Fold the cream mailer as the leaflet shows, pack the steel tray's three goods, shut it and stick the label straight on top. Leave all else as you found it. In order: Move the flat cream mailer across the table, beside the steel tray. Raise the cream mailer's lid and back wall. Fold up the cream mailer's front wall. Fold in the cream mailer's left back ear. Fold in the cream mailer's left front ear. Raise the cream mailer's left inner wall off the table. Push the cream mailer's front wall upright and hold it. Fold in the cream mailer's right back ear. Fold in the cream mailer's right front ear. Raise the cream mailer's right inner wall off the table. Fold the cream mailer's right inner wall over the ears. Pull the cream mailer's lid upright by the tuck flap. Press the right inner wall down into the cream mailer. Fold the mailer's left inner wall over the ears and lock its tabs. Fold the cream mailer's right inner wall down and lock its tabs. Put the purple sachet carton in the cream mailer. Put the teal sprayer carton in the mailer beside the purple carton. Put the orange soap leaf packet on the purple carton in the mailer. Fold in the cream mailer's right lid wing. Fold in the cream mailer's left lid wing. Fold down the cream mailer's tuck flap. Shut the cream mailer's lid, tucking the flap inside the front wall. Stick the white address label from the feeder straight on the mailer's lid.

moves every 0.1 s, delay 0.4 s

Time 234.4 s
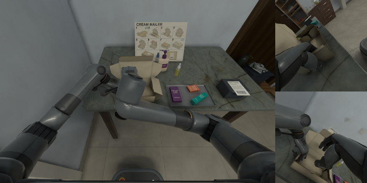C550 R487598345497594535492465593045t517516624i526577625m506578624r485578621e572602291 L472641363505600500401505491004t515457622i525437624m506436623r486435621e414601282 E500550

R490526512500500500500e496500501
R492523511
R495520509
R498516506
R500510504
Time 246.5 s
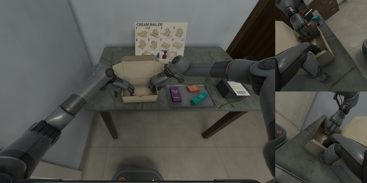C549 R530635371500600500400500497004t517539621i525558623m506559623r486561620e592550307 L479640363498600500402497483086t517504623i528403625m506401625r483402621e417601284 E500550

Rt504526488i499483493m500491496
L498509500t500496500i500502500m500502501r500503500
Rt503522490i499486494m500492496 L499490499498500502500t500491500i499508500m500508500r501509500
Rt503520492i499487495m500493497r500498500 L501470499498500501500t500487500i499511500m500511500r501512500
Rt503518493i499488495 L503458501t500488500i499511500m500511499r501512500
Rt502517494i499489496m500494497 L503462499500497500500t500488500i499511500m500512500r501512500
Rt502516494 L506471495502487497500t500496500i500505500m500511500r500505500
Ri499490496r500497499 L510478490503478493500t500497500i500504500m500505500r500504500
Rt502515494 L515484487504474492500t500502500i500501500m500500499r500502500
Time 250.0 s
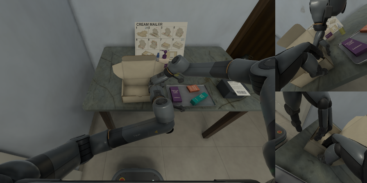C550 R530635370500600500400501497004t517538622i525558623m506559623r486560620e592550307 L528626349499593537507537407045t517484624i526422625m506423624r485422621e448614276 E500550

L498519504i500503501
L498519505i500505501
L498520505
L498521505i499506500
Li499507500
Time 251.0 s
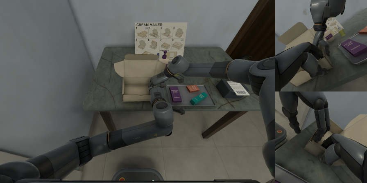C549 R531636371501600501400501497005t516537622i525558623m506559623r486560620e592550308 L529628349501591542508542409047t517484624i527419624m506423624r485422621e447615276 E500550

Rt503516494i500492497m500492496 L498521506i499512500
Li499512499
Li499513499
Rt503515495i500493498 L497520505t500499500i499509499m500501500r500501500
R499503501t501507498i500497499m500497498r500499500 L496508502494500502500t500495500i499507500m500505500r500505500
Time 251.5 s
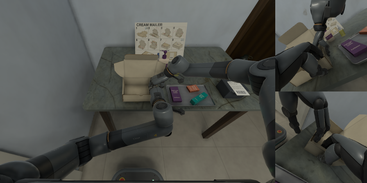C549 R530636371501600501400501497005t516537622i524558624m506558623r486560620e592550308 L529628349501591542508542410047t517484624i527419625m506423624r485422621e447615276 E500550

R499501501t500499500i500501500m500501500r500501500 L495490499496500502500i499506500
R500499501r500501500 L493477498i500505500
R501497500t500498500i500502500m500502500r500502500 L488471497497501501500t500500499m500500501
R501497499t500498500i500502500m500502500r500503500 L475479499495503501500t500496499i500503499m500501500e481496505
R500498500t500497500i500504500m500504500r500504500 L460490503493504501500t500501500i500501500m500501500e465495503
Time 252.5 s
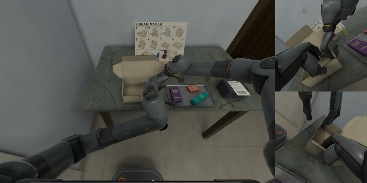C550 R530634370500600500400500497014t516532623i525562624m506563623r486564620e592548306 L513617347501594533502533406035t517479623i526426625m506428625r485427621e434614275 E500550

R521481501500504500500 L450498506492505501500
R532487501499506500500 L450498506491505502500
R539491501499507500500e516491486 L452498506491505502500
R540502499502503500500 L466498504494503501500
R537517495506498500500 L487499501498501501500
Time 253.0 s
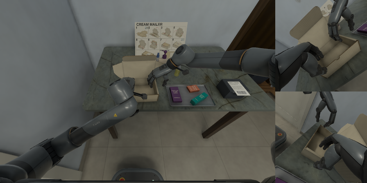C550 R532619369500600500400500498063t517508624i527587625m506587625r484584621e596540303 L489616350501598519493519402035t517479623i526428624m506427625r485427621e419611270 E500550

R536526493507495500500 L498500500
R537527493507494500500
R526519495506496500500
R510507497
R500501499
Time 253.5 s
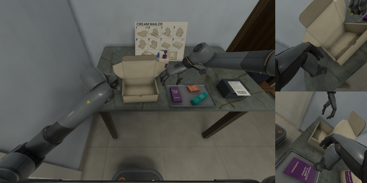C550 R552618369500600504400500504068t517505624i527588625m506589625r484589621e606538295 L469615351500600507486507401035t517479623i526428624m506427625r485427621e408607265 E500550

R499500500
hold
hold
hold
R501499498 L500500500
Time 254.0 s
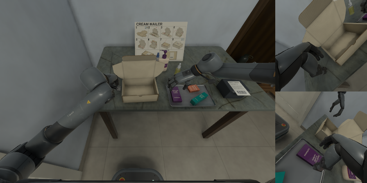C550 R562626367499599512400500498068t517505624i527588625m506589625r484589621e611542290 L469615351499600507486507401035t517479623i526428624m506427625r485427621e408607265 E500550

hold
hold
hold
R500512500
R501525500
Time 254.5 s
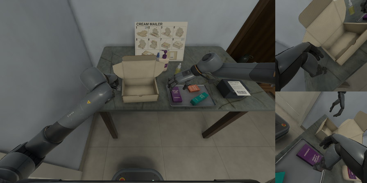C550 R563626367500599512400500498068t517505624i527588625m506589625r484589621e611542290 L469615351499600507486507401035t517479623i526428624m506427625r485427621e408607265 E500550

R501527500
R501523500
R502517500
R503511499
hold
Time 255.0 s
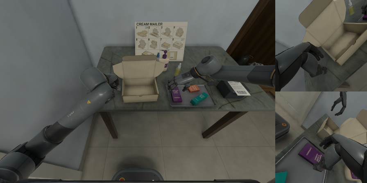C550 R563631367500599512400500498068t517505624i527588625m506589625r484589621e610545291 L469615351499600507486507401035t517479623i526428624m506427625r485427621e408607265 E500550

hold
R500503500
Ri500499500
Rt500503500i500497500m500497500r500497500
Rt500509500i499491500m500492500r501492500
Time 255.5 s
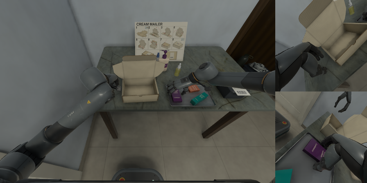C550 R564639367499599512400500498068t517505624i527589625m506589625r484589621e609549292 L469615351499600507486507401035t517479623i526428624m506427625r485427621e408607265 E500550

Rt500512500i499487500m500488500r501488500
Rt500511500i499487500m500489500r501489500
Rt500498500i499489500m500498500r500495500
Rt500504500i500501500m500500499r500499500
Rt500510499i501500500m500499499r500499500
Rt501516498i500499500m500498499
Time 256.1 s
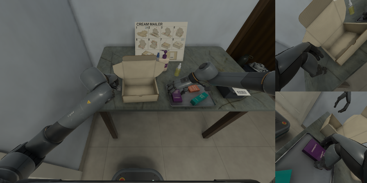C550 R564639367499599512400499498053t517512624i527583625m506580625r484580621e610550292 L469615351499600507486507401035t517479623i526428624m506427625r485427621e408607265 E500550

R501503499t501513498i500497500m500497499
Rt500514498i500493500m500493499
Rr500497499
hold
hold
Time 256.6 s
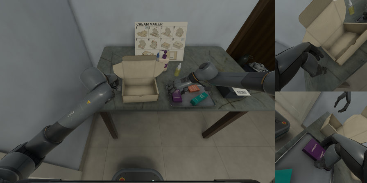C550 R564639367499599512400499498051t517514623i527582625m506581625r485579621e609549292 L469615351499600507486507401035t517479623i526428624m506427625r485427621e408607265 E500550

R501491499
R499478499
R491469500500499499500
R482468497500498499500
R474467497500498500500
R467471497500497500500e493482505
R461479499e489485509
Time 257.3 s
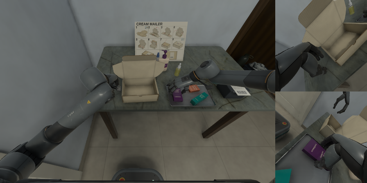C550 R564635367499599512400500498051t517514623i527581625m506580625r485579621e610546291 L469615351499600507486507401035t517479623i526428624m506427625r485427621e408607265 E500550

R456488500500498500500e485492514
R455494501
R454497502500499501500
R457499503
R458499503500499500500
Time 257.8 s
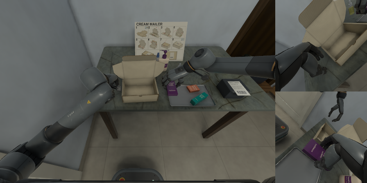C550 R548619365500599512400501494051t517514623i527581625m506580625r485579621e608537293 L469615351499600507486507401035t517479623i526428624m506427625r485427621e408607265 E500550

R461500503
R463501503
R463501503
R465500503t499514498i500494499m500494499r500498500
R465500502
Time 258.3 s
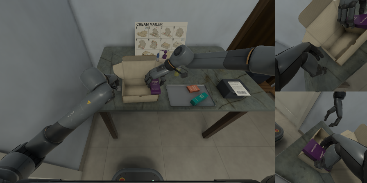C550 R524618366499599512400500492051t517514623i527581625m506580625r485579621e597537302 L469616351499600507486507401035t517479623i526428624m506427625r485427621e408607265 E500550

R467500503
R480500502
R493500500
hold
hold
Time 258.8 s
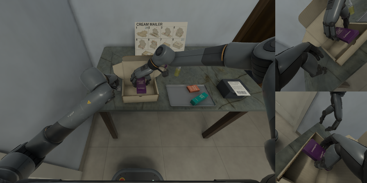C550 R502618368500599511400501492051t516513623i527581624m506580625r485579621e581539310 L469616351499600507486507401035t517479623i526428624m506427625r485427621e408607265 E500550

R500510500
R499521501
R499526501
R500525501
R499524500
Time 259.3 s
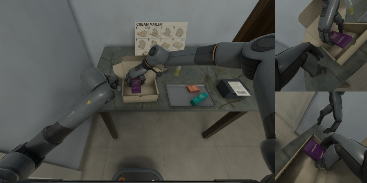C550 R498619368499599512400500492051t516513623i527581624m506580625r485579621e580540311 L469616351499600507486507401035t517479623i526428624m506427625r485427621e408607265 E500550

R499522501
R499518502
R500515504
R500511505t501514499i500495500
R499508505
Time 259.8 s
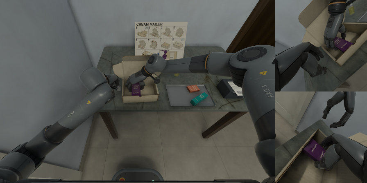C550 R498632369499599512400500492051t516513623i527581624m506580625r485579621e578548312 L469616351499600507486507401035t517479623i526428624m506427625r485427621e408607265 E500550

hold
R500501501
hold
hold
Rt501507500i500497500m500497500r500499500
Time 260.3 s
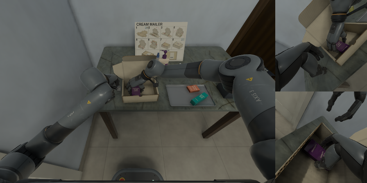C550 R498639371499599512400500492051t516513623i527580625m506580625r485579621e574554312 L469616351499600507486507401035t517479623i526428624m506427625r485427621e408607265 E500550

Rt499500500i500499500m500499500r500499500
Rt500499500i500501500m500501500r500501500
Rt500499500i500502500m500502500r500502500
Rt500499500i500503500m500503500r500503500
R500502500t500498500i500504500m500503500r500504500
Rt500493500i501510500m500508500r499508500
Rt501494500i501512500
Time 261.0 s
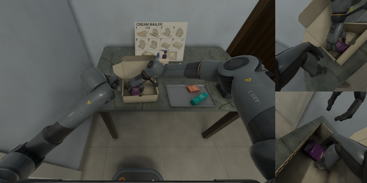C550 R498639371499599512400500492054t516511624i527581625m506581625r484580621e574554313 L469616351499600507486507401035t517479623i526428624m506427625r485427621e408607265 E500550

Ri501511500
Ri501508500
hold
hold
Ri500501500
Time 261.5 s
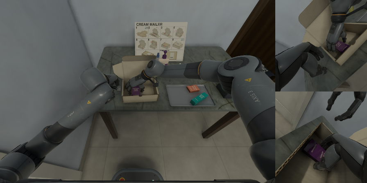C550 R498639372499599512400500492068t516505624i527590625m506589625r484588621e574555313 L469616351499600507486507401035t517479623i526428624m506427625r485427621e408607265 E500550

Ri500499500
hold
R500495498t500505500i500496500m500495500r500495500
R500484495t500511500i499490500m500489500r501490500
R501472493i499489500r500495500
R501467490t500503500i499489500m500495500r500495500
R501464489t500502500i500496500m500498500r500497500
